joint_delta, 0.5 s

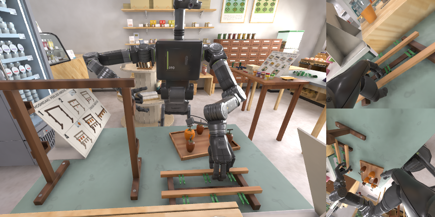R joints 68 76 -76 118 -56 48 -61, 395 -159 220, 12 99 0, 0 0 -100, 96, tips 15 -10 123, 23 105 125, 6 104 126, -11 39 73, -21 38 73. L joints 53 16 -47 69 19 -70 44, 643 135 38, 0 0 -100, -99 -12 0, 34, tips 15 -23 124, 24 -72 125, 6 -72 125, -10 -40 66, -22 -39 60. Torso joints 265. Base. Camera 1063 -20 491, -90 -7 -43, -8 100 -1

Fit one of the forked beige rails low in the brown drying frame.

Rt500499500i500501500m500501500r502501493l501501487 L500500500500500500500492t500496500i500504500m500505500r500500501l500500501 B500500500
